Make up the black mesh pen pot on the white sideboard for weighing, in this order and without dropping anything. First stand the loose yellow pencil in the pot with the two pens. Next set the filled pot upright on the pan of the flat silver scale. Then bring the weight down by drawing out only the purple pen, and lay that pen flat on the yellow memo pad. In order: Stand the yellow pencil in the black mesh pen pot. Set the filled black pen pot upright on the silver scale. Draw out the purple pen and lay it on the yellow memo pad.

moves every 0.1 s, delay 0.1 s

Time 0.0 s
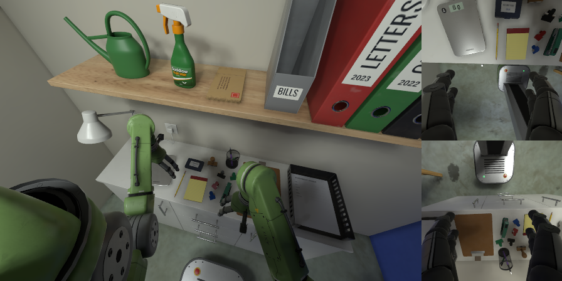C548 R528651296500600500403500526126t518426647i518574647m482574647r482426647e551616228 L444651343500600500597500474126t518574647i518426647m482426647r482574647e454614271

R500500499 L500499499
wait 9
R500501498 L500501498
R500506498e500507500 L500506498e500507500
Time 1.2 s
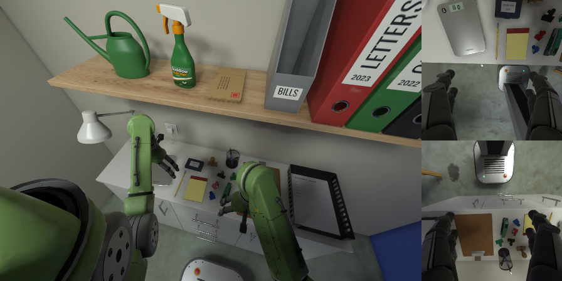C548 R528651296500600500403500526126t518426647i518574647m482574647r482426647e551616228 L444651343500600500597500474126t518574647i518426647m482426647r482574647e454614271

R500513499e500513500 L500513499e500514500
R501519499e500519500 L501519499e500520500
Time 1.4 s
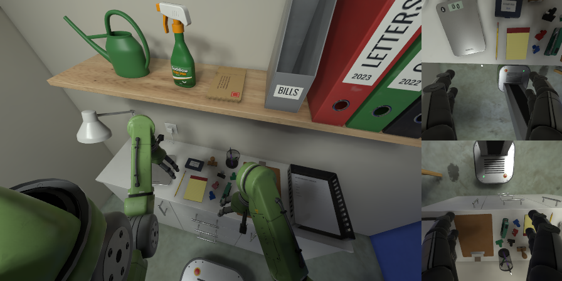C548 R527652296500600500403500526126t518426647i518574647m482574647r482426647e551617228 L444652343500600500597500474126t518574647i518426647m482426647r482574647e454615271

R501524499e500524500 L501524499e500524499
R500527499e500528500 L500527499e500526499
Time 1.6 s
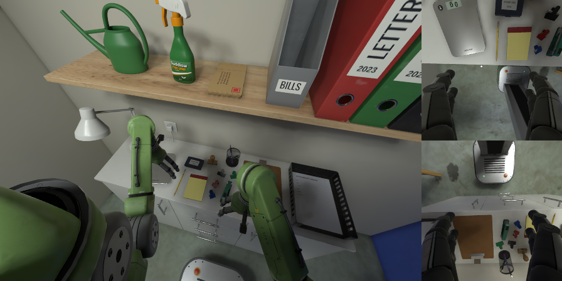C548 R528652296500600500403500526126t518426647i518574647m482574647r482426647e551617228 L444652343500600500597500474126t518574647i518426647m482426647r482574647e454615271

R500526499e500526500 L500526499e500525500
R500523499e500523500 L500523499e500523500
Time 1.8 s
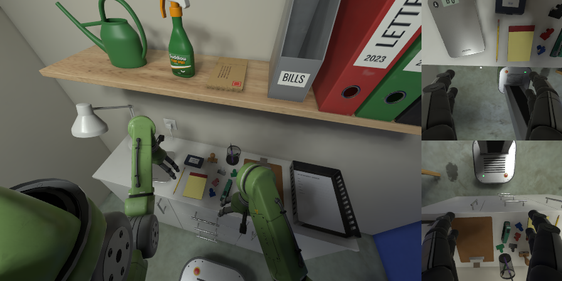C548 R528653296500600500403500526126t518426647i518574647m482574647r482426647e551618228 L444653343500600500597500474126t518574647i518426647m482426647r482574647e454615271

R500521499e500522500 L500521499e500522500
R500520499e500521500 L500520499e500522500
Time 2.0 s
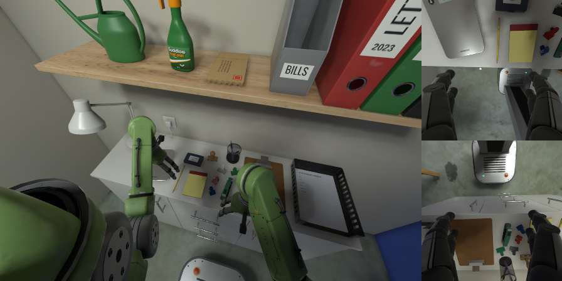C548 R528653296500600500403500526126t518426647i518574647m482574647r482426647e551618228 L444653343500600500597500474126t518574647i518426647m482426647r482574647e454615271

R500521498e500521500 L500520499e500522500
R500522498e500522499 L500521499e500522500
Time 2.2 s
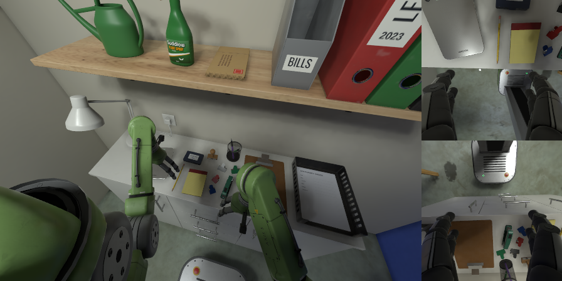C548 R528653296500600500403500526126t518426647i518574647m482574647r482426647e551618228 L444653343500600500597500474126t518574647i518426647m482426647r482574647e454616271

R500522499e500523500 L500521499e500522500
R500522499e500523500 L500522499e500522500
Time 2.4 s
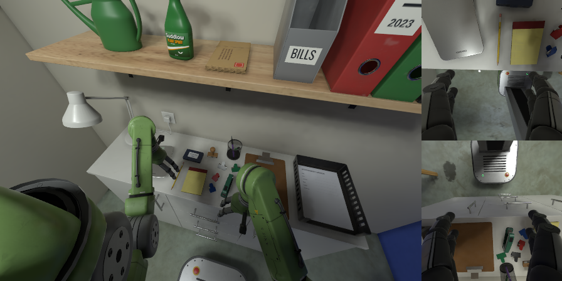C548 R528653296500600500403500526126t518426647i518574647m482574647r482426647e551618228 L444653343500600500597500474126t518574647i518426647m482426647r482574647e454615271

R500522499e500522500 L500522499e500523499
R500520499e500521500 L500521498e500522500
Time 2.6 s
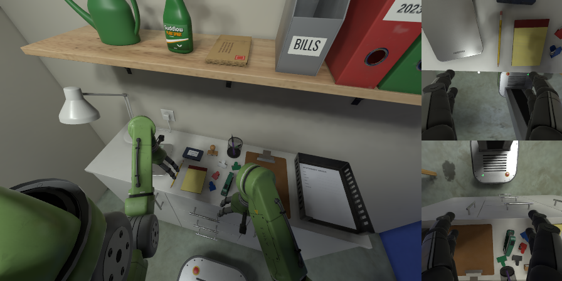C548 R527653296500600500403500526126t518426647i518574647m482574647r482426647e551618228 L444653343500600500597500474126t518574647i518426647m482426647r482574647e454616271

R501516499e500517500 L501515499e500519501
R501510499e499512501 L501510499e500513501
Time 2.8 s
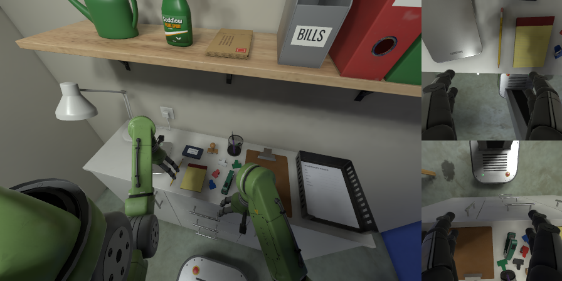C548 R528652296500600500403500526126t518426647i518574647m482574647r482426647e551617228 L444653343500600500597500474126t518574647i518426647m482426647r482574647e454616271

R500504499e500505500 Le500505500
hold
